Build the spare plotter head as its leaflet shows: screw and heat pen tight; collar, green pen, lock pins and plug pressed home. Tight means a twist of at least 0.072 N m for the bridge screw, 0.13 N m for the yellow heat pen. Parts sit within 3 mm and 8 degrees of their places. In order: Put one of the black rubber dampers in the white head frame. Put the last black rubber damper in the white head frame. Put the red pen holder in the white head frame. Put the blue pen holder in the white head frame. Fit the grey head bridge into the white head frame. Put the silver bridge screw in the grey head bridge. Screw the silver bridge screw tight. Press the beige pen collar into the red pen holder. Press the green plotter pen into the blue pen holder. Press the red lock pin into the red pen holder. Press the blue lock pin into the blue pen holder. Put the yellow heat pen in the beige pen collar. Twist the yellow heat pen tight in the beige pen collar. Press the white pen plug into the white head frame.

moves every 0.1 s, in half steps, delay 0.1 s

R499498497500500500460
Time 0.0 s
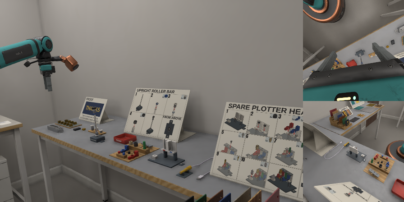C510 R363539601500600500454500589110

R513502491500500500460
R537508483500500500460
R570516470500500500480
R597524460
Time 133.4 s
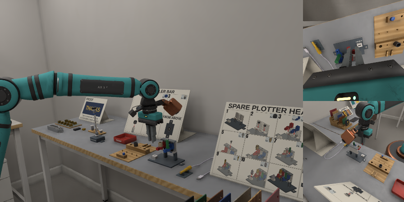C510 R496597534501600501430500572011

R520512487
R509512495
R501508498
R498504499
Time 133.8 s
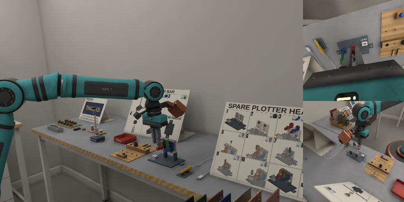C510 R500599532502600501430500572011

hold
R497500501
hold
hold
hold
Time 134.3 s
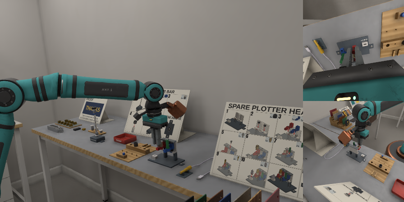C510 R500600532502600501430500572011

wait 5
R496500503
R496502503
R496504503
R497506501
R497506501
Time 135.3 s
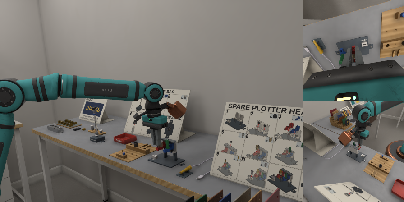C510 R500601532502600501430500572011

R498506499
hold
R498502499
hold
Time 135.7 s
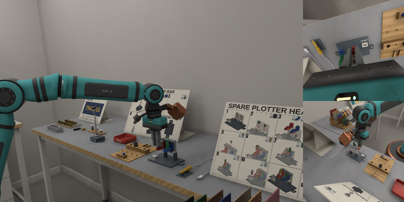C510 R500602532502600501430500572011

hold
R497498501
hold
R497502501
R497506501
R498510499
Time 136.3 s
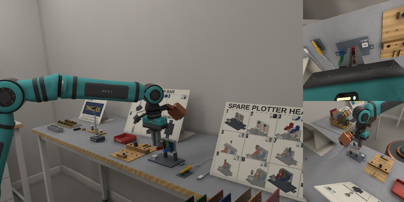C510 R500602532502600501430500572011

R498510499
R498510499
R497512501
R497512501
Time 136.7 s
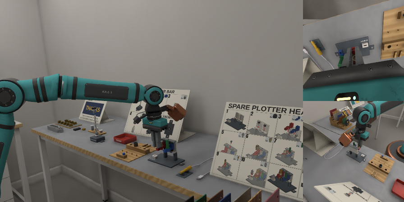C510 R500603532502600501430500572011

R497510501
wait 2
R498502499
R498496499
R498494499
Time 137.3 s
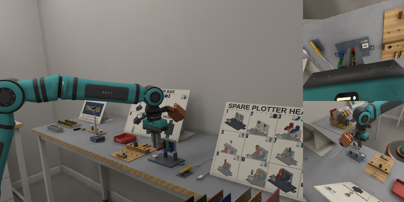C510 R500604532502600501430501572011

R498492499
R497490501
R497488501
hold
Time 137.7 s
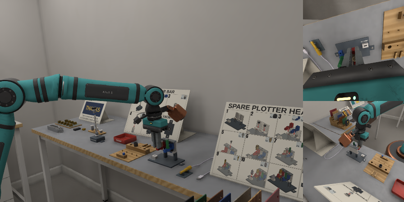C510 R500603532501600501430500572011

hold
hold
hold
R498500499
R498502499
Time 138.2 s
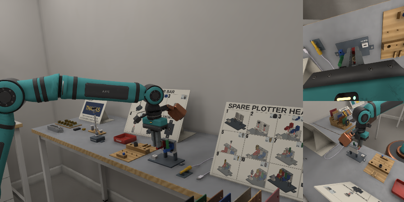C510 R500603532502600501430500572011

R498504499
R498504499
hold
hold
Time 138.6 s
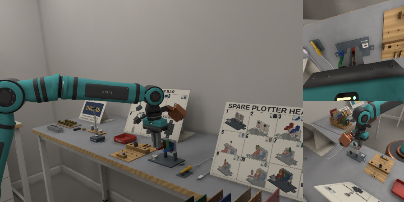C510 R500604532502600501430500572011

R497496501
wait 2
R498498499500500500515
R498498499500500500510
hold
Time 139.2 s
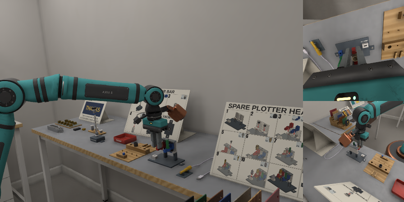C510 R500604532502600501430500572026

hold
R497496501
R497494501
R497482501
R495466502
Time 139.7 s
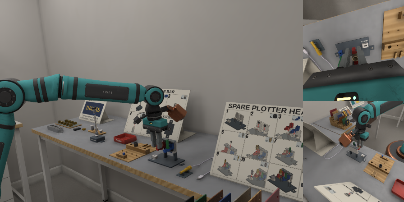C510 R500604532501600501430500572021

R477456511
R444462528
R412476544
R392486554
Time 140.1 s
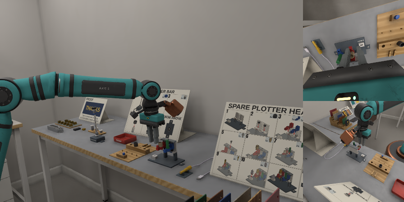C510 R495598535501600501430500572021

R385494558499500502500
R385498558
R393504555
R400510550499500502500
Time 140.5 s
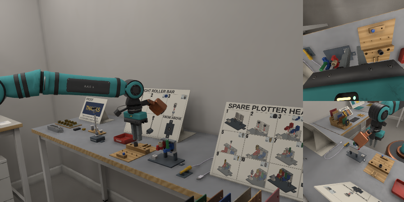C510 R476597545501600500430501572021

R416520541
R431534533
R450542525
R468546516
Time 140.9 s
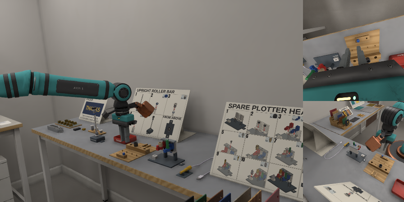C510 R462601552501600500430501572021

R480540508
R490534502
R495524502
R497514501
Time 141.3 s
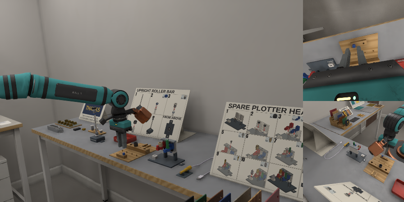C510 R459609553500600500430500572021

R498506499
R498502499
hold
R498500499
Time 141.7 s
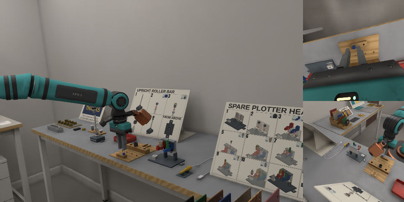C510 R459610554500600500430500572021

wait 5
R499498497
hold
hold
hold
R500508500
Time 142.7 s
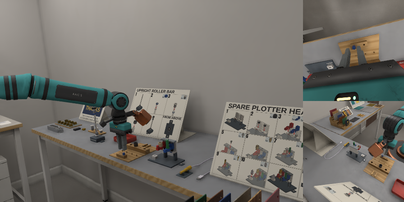C510 R459611553500600500430500572021

R500520500
R500530500
R498532499
R498526499
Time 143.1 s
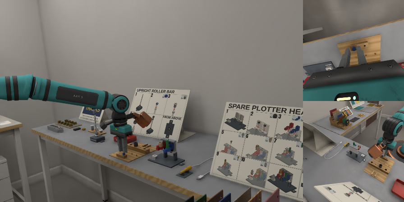C510 R459615553500600500430500572021

R498518499
hold
hold
hold
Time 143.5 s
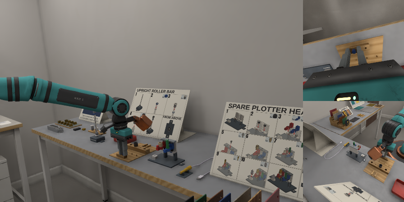C510 R459618553500600500430500572021

hold
R498498499500500500479
hold
hold
hold
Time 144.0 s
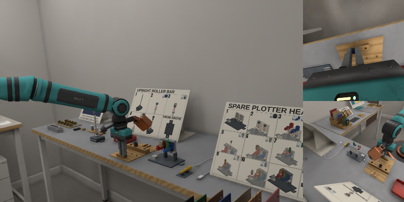C510 R459618553500600500430500572011

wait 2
R499476497
R501450498
R504412497
R511388492
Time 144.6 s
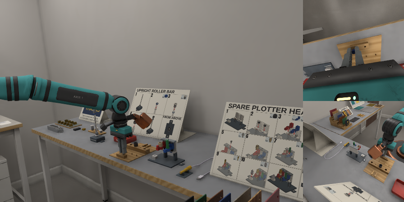C510 R459613553500600500430500572011

R536390477
R565410458
R595446442
R612476434501500498500
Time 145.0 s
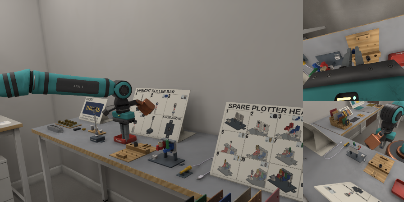C510 R466596549500600500430500571011

R618494431
R619498429
R611498432501500498500
R604498437
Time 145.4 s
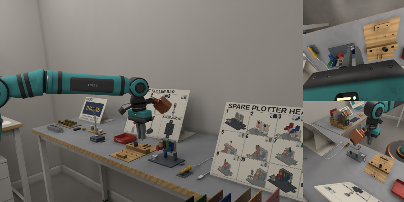C510 R489594536501600501430500572011

R590498443
R579500452499500497500
R563508462
R548514470
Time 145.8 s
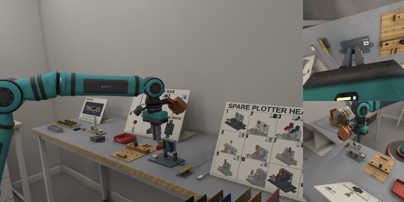C510 R502595528501600501430500572011

R531520482
R516522490
R504518495
R498510499
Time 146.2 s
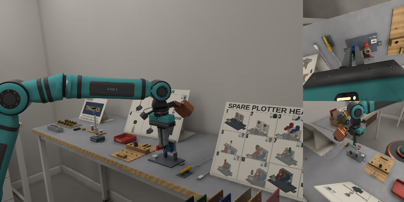C510 R508598525502600501430500572011

R497504501
hold
hold
hold
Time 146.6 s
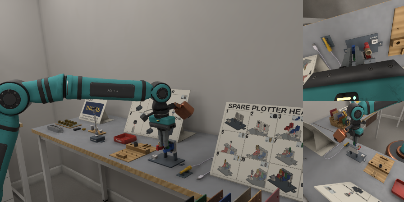C510 R508600525502600501430500572011

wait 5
R496500500
R496502498
R496504498
R498504499
R498506499
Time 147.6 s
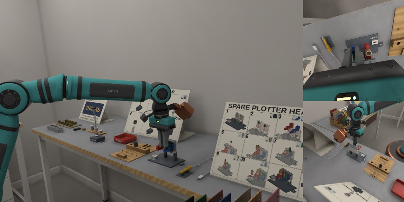C510 R508600524502600501430500572011

R497506501
hold
hold
hold
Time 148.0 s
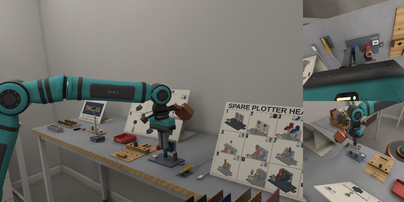C510 R508602524502600501430500572011

R498502499
R498506499
R498510499
R497510501
